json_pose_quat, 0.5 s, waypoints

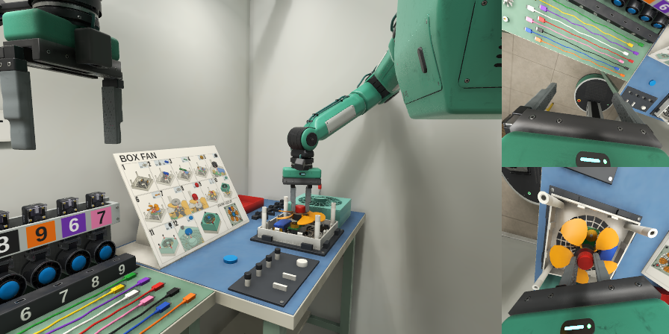R 352 -408 92, 0 1 -100, 97 25 0, 31. L 529 228 322, 0 0 -100, 0 -100 0, 110. Base. Camera 228 511 336, 29 -95 -13, -96 -30 1
{"right": {"position": [0.352, -0.408, 0.092], "rotation": [0.001, -0.613, -0.790, -0.003], "gripper": 0.031}, "left": {"position": [0.529, 0.228, 0.322], "rotation": [0.000, -1.000, 0.000, 0.001], "gripper": 0.110}, "base": [0.000, 0.000, 0.000]}

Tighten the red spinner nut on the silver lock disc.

{"right": {"position": [0.351, -0.408, 0.092], "rotation": [0.005, -0.939, -0.343, 0.000], "gripper": 0.000}}
